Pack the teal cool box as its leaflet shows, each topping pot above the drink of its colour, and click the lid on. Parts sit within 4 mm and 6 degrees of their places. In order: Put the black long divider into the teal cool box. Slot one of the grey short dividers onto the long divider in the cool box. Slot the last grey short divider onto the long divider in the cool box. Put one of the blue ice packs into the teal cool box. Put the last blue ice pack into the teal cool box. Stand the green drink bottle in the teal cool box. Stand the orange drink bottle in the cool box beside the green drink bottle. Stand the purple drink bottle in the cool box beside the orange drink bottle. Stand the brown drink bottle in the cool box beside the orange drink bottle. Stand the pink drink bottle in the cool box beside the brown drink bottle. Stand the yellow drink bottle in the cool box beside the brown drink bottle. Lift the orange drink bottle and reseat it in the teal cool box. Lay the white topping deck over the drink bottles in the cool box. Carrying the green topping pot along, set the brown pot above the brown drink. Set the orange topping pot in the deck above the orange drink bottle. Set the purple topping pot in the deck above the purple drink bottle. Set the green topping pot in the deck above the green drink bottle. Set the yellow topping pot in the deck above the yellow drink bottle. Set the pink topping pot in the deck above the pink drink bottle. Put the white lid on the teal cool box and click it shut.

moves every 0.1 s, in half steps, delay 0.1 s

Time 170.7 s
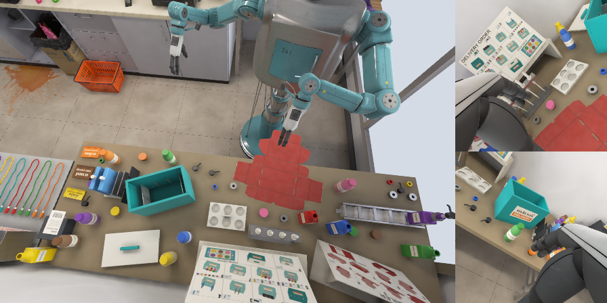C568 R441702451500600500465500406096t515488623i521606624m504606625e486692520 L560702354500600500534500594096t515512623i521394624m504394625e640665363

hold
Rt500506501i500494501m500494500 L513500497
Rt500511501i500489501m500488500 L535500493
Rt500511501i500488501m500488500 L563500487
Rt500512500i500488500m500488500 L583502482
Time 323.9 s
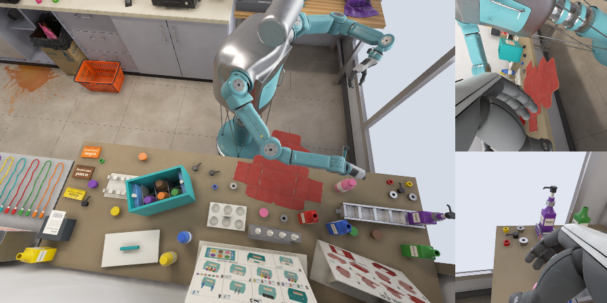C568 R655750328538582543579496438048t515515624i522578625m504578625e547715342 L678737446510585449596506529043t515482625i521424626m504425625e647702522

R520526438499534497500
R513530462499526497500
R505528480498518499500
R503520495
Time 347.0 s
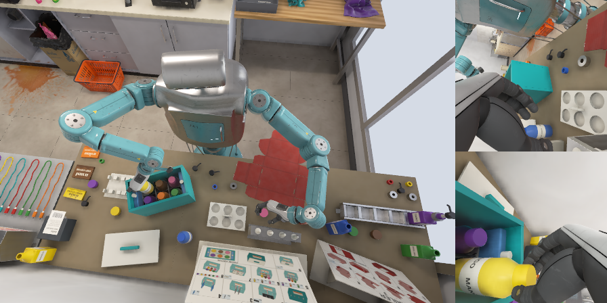C568 R395737308454586521452497412029t516524624i521569625m503568625e368661340 L539737270460585466572506431043t515482625i521424626m504425625e589702335

R500568500
R500580500
R500582500
R501566498
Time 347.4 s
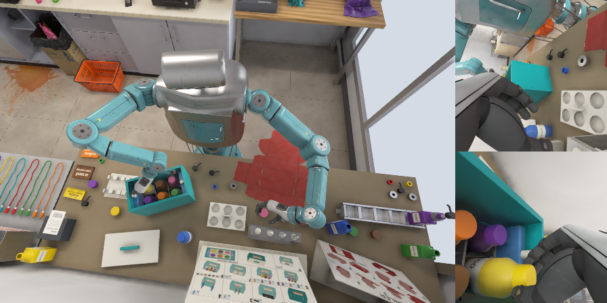C568 R395751308454586522452497412029t516524624i521569625m503568625e370670335 L539737270460585466572506431043t515482625i521424626m504425625e589702335

R500548500
R502534501
R502524501
R500512500
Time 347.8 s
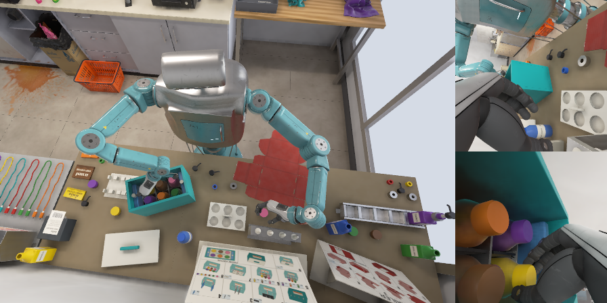C568 R395763308454586522452497412029t516524624i521569625m503568625e372678332 L539737270460585466572506431043t515482625i521424626m504425625e589702335

hold
hold
R499510502t502520495i500487497m501493498
Rt501507498i500496499m500498499
Rt500499500i500501500m500501500
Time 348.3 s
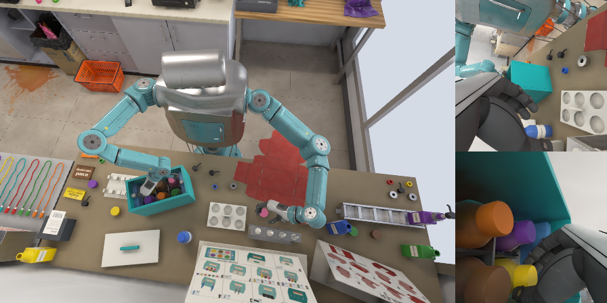C568 R396763308454586521452496412029t514524624i521569625m503568625e372679332 L539737270460585466572506431043t515482625i521424626m504425625e589702335

Ri500501500m500501500
Rt501498500i500502500m500501500
Rt501498500i500502500m500502500
Rt501495500i500505500m500505500
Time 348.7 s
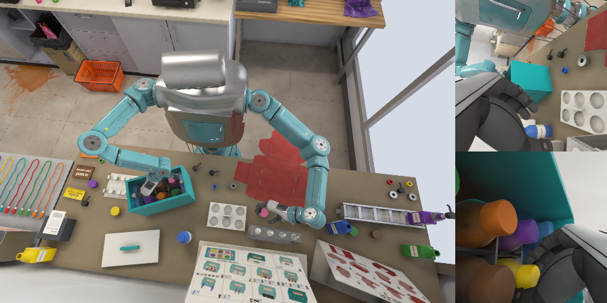C568 R396765308454586521452496412035t514521624i521571625m503571625e372680332 L539737270460585466572506431043t515482625i521424626m504425625e589702335

Rt501496500i500505500
Rt500498500i500503500m501504500
hold
hold
hold
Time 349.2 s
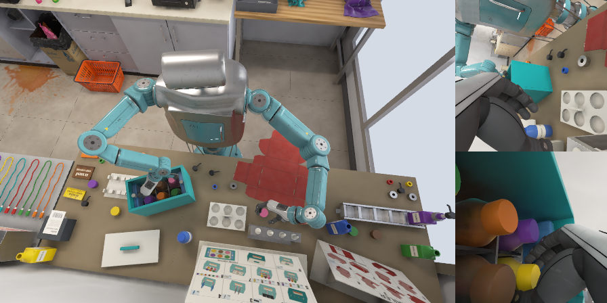C568 R396765308454586521453497412043t515518624i521576625m504575625e372680332 L539737270460585466572506431043t515482625i521424626m504425625e589702335

R499492497m500502500 L490506502501492498500t500493500i500507500m500506500
R500482496 L480512503504482497500t500488500i500513500m500512500
R499462497 L473518504505472494500t500494499i500504499m500502499
R498442499 L468522506505466494500t501484496i499510497m500505498
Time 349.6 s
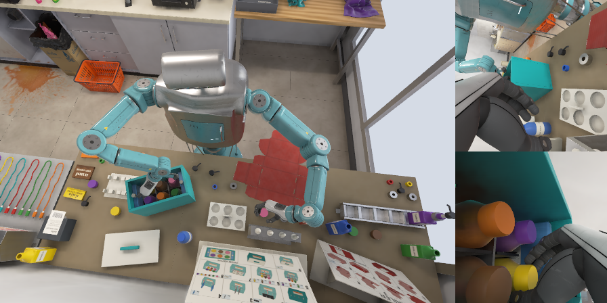C568 R396763308454586521453497412043t515518624i521576625m504575625e372679332 L537738270463586465576506436031t515476625i521431626m504430626e590702336

R498422499e488448519 L463524506507464495500t500497500i500503500m500504500
R497414501m500500501e486442524 L463524506508462497500t500495499i500506499m500503500e507500508
R481416502m500499500e472444537 L463524506508462497500t501487496i500511497m500506499
R455430504 L463526506508462497500t500502500i499500500m501500500
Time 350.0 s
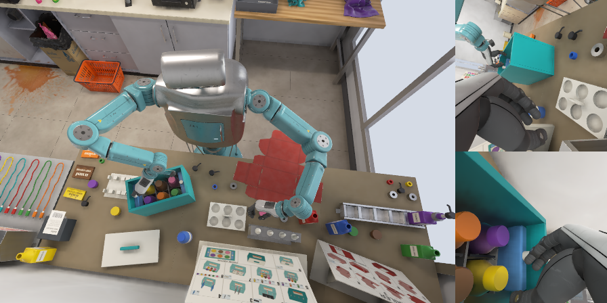C568 R395748308454586521453496412043t515518624i521576625m504577625e369669336 L530743271476589462590505458016t515468623i521438625m504435625e593703340

R425456507 L462524505508462497500t500495498i500503499m500503499
R403482509 L462524505509462496500t499509503i500493502m500499501
R394494509 L463524506510462498500
R394496509e424542596 L462524503509462500500
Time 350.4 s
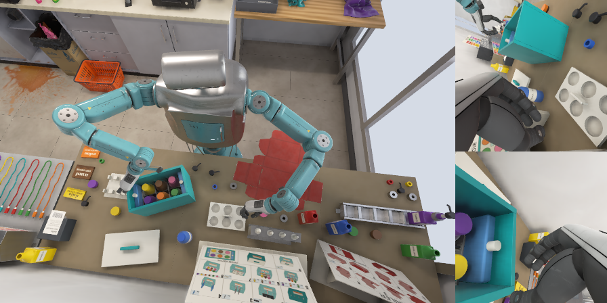C568 R384738309455586521452497412043t515518624i521576625m504576625e356664350 L524748272488592462598505481008t516463622i521442624m504438624e593704341

R399496509e430566599 L464526504509464500500
R402498511e445560595 L464524504510464498500
R419496509e467538575 L464524504511462501500
R446496504e478526552 L464526504511462501500
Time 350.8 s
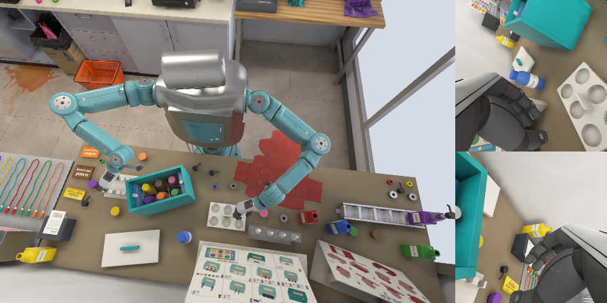C568 R363737311455587522452497412043t515518624i521576625m504576625e342674371 L517753273499594466600504508018t515469624i521437625m504437625e591705339

R474498503 L465526503510462503500
L465524503508460502500
L465524503508460502500
L467524503509462505500
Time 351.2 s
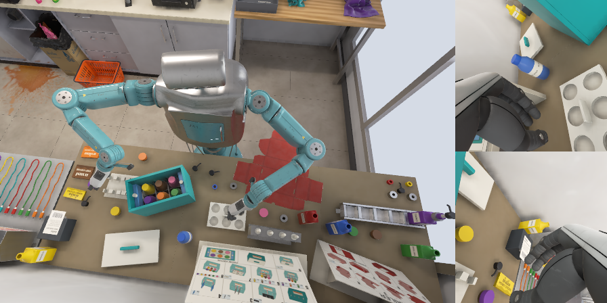C568 R353737312454586521452497412043t515518624i521576625m504576625e339678378 L509759275507597475592503538018t515469624i521437625m504437625e587709335

L467526503509462505500
L470526503509462505500
L472528502508462506500
L479532501506462505500
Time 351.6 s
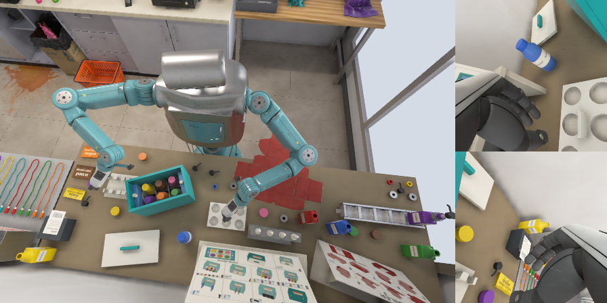C568 R353737312454586521453497412043t515518624i521576625m504576625e339678378 L503764276510598483581502559018t515469624i521437625m504437625e580716332

L484534501506462505500
L488536501506462505500
R498500499 L491538500505462507500
L494538499505462507500
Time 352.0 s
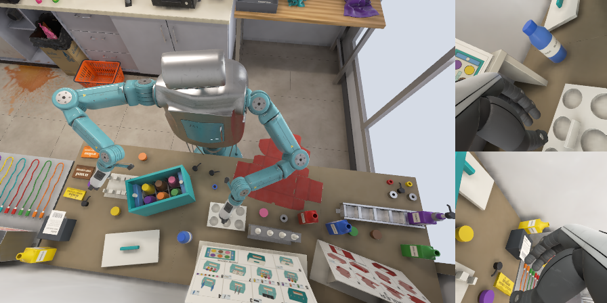C568 R353737312454586521452497412043t515518624i521576625m504576625e339678377 L498771276509599492558501581018t515469624i521437625m504437625e574724332

L496540500504464509500
L497540501504464509500e479526507
L497540501504464509500
L498538499503464508500
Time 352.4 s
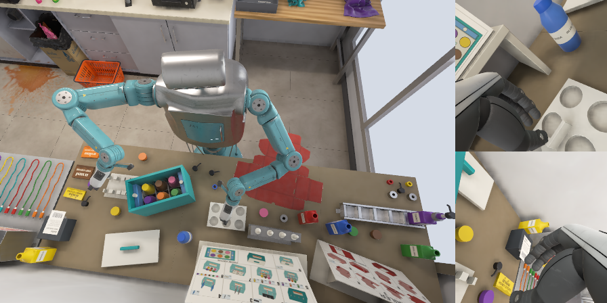C568 R353737312454586521452497412043t515518624i521576625m504576625e339678378 L497780276505600497535501594018t515469624i521437625m504437625e570731333

L500532500502472505500
L500522500501480503500
L500512500501490503500
hold
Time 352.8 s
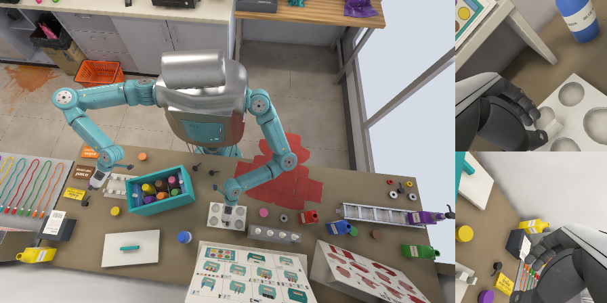C568 R353737312454586521452497412043t515518624i521576625m504576625e339678378 L497786276501600500514500599018t515469624i521437625m504437625e565735335

hold
hold
hold
L500516500
L500530500
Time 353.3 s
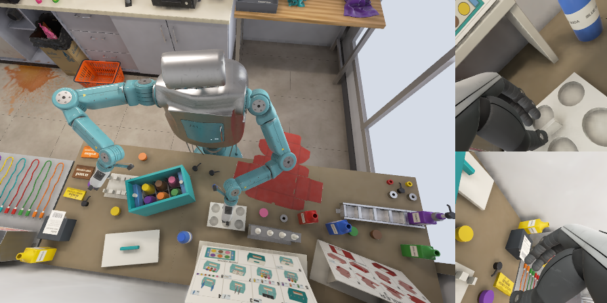C568 R353737312454586521452497412043t515518624i521576625m504576625e339678378 L497787276500600500513500599018t515469624i521437625m504437625e565736336

L500536500
L500532500
L500520500
hold
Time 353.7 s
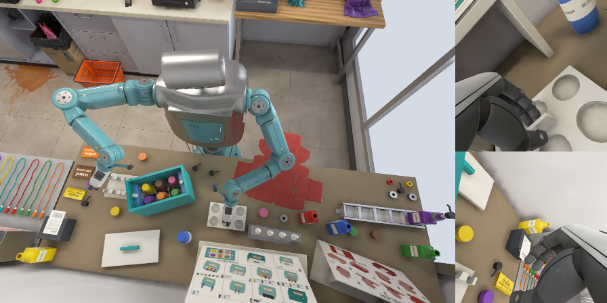C568 R353737312454586521452497412043t515518624i521576625m504576625e339678378 L497793276500600500513500599018t515469624i521437625m504437625e564738337

L498500499
hold
hold
R510500494498492499500t500499500m500501500 L498474499
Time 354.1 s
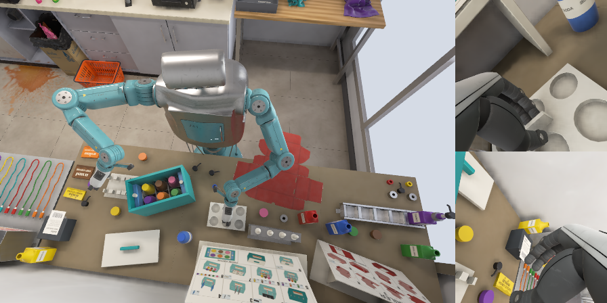C568 R353737312454586521452497412043t515518624i521576625m504576625e339678378 L497794276500600500513500599018t515469624i521437625m504437625e564738337

R520498488499482497500 L494446499
R529496483498472495500 L489416499e502474474
R532496480497468492500 L485400499e499470466
R536496478497464492500 L485390499e494468463
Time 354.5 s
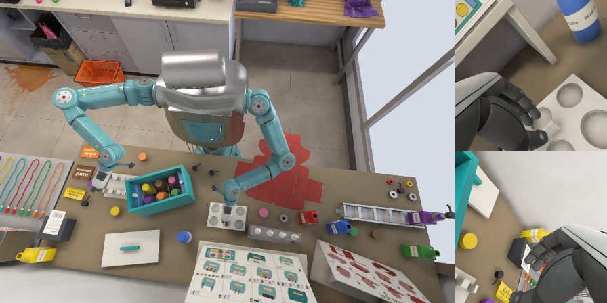C568 R356736310454587516463497407044t515517624i521576625m504576625e339678378 L495784276500600500513500599018t515470624i521437625m504437625e564736335

R536496478498462490500 L485390499e489468463
R538494479498462490500 L485388499e483464462
R537496480500464491500 L485388499e478462460
R536498482500464491500 L485392499e474460458
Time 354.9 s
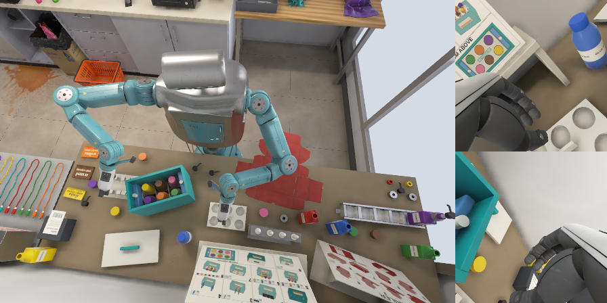C568 R364735305457590502488497401044t515517624i521576625m504577625e338679381 L492761276500600500513500599018t515470624i521437625m504437625e563729327

R536498482500464491500 L486398497e473458460
R538496483500464491500 L487416498
R538494483502464492500 L491442500
R539496486503462490500 L496472500
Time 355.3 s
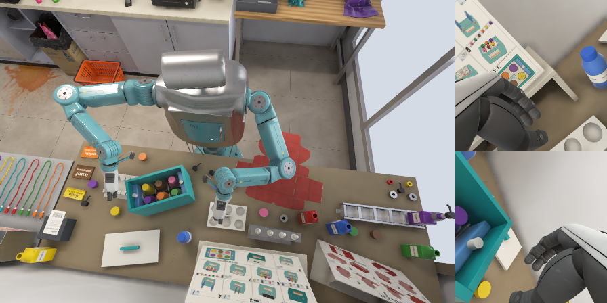C568 R372735300463593492514497401044t515517624i521576625m504577625e338679383 L489740276500600500513500599018t515469624i521437625m504437625e558721319

R539496486503462490500
R538498488505464491500 L501498498
R539498490504464493500
R539496490504462493500 L500500500
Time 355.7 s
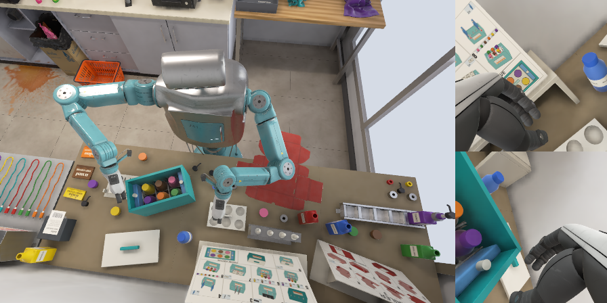C568 R379734298471595486537498407044t515517624i521576625m504577625e338679382 L489737276500600500513500599018t515469624i521437625m504437625e556719318

R539496493506462492500
R539496493506464492500e508482479
R539496493505464494500
R540496496505464494500
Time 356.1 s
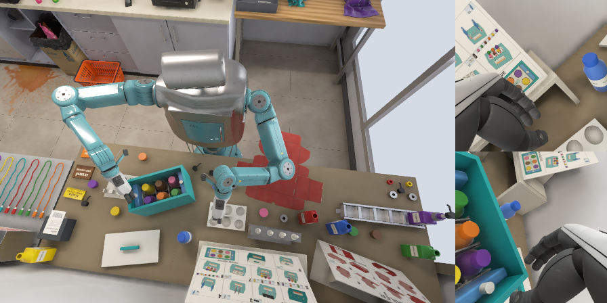C568 R389734295482597483563499422044t515517624i521576625m504577625e339677379 L489736276500600500513500599018t515469624i521437625m504437625e556719318

R541498498507462495500
R540498500507462495500
R542496501507464495500
R543496504506464496500
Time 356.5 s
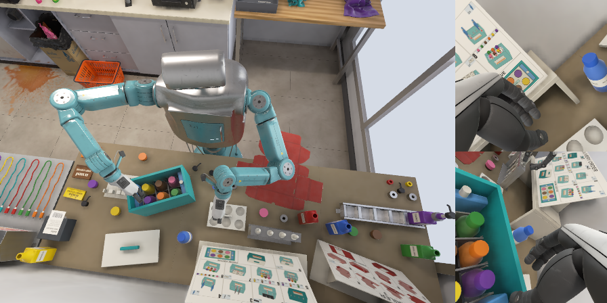C568 R398733295490598484581499442044t515517624i521576625m504577625e341674373 L489736276500600500513500599018t515469624i521437625m504437625e556719318

R544498506508462497500
R541500507508462497500
R539502506508464497500
R535508506510464498500
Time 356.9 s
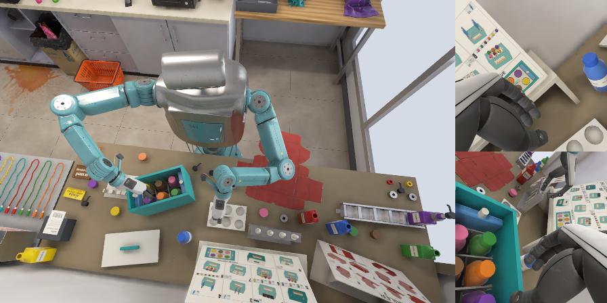C568 R407732296496599487594499465044t515517624i521576625m504577625e344674365 L489736276500600500513500599018t515469624i521437625m504437625e556719318

R530514506510462498500e522500457
R525520504509462500500
R519524503507464499500
R513530502509464500500
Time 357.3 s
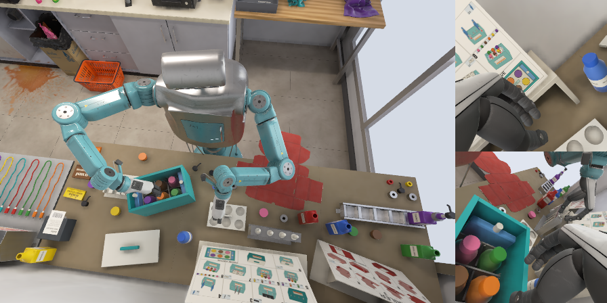C568 R414735297500600493600500492044t515517624i521576625m504577625e349674356 L489736276500600500513500599018t515469624i521437625m504437625e556719318

R509534500509466500500
R505530498506474501500
R503522499504482502500
R500510500502490501500
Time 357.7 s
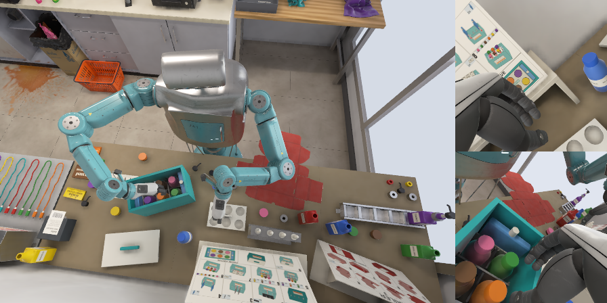C568 R416741298501600499599500515044t515517624i521576625m504577625e354679348 L489737276500600500513500599018t515469624i521437625m504437625e556719318

R500504500
hold
hold
hold
R496518503
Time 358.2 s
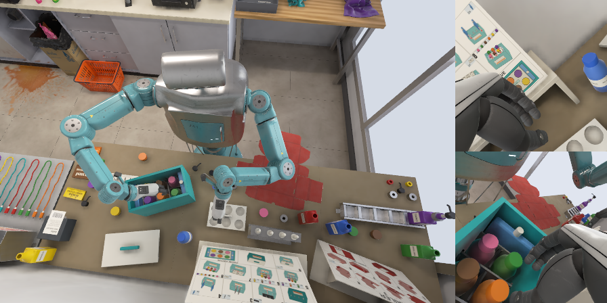C568 R416743298500600500598500519044t515517624i521576625m504577625e355680347 L489736276500600500513500599018t515469624i521437625m504437625e556719318

R493536505
R496548504e502514496
R499550502
R500552500
